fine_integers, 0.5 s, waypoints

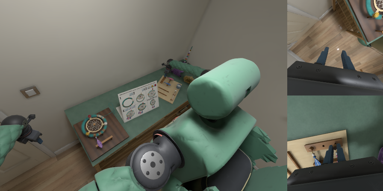R 778 -769 56, 0 0 -100, 44 -90 0, 12. L 585 593 287, 0 0 -100, -75 -66 0, 42. Base. Camera 62 371 1130, 43 -49 -76, -61 -78 16
77756,-76851,5560,30611,7017,45,1206,58534,59320,28655,28607,-12927,16,4165,0,0,0

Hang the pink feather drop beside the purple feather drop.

74245,-71590,13560,30650,6833,-37,0,58514,59414,28641,28523,-13032,5,4165,2,-8,-6
